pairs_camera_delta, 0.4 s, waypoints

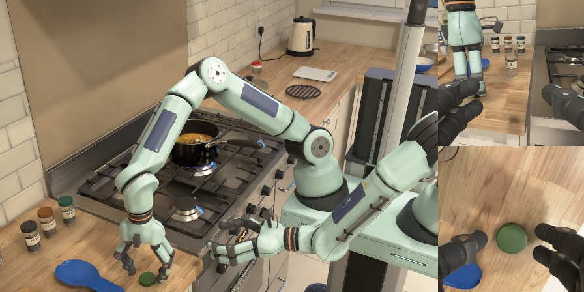R -193 330 1205, 0 87 49, 99 8 -14, 57, tips 0 -41 177, 15 39 178, -15 39 178. L 3 241 1202, -93 4 35, 29 -47 83, 74, tips 0 49 176, 15 -47 178, -15 -47 178. Camera 911, 0 -87 -49

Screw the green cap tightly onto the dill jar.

R: position x=+0 y=+15 z=+8 grip=+1 thumb thumb_x=+0 thumb_y=+0 thumb_z=+0 index index_x=+0 index_y=+0 index_z=+0 middle middle_x=+0 middle_y=+0 middle_z=+0 | L: position x=+0 y=+0 z=+0 grip=+1 thumb thumb_x=+0 thumb_y=+0 thumb_z=+0 index index_x=+0 index_y=+0 index_z=+0 middle middle_x=+0 middle_y=+0 middle_z=+0
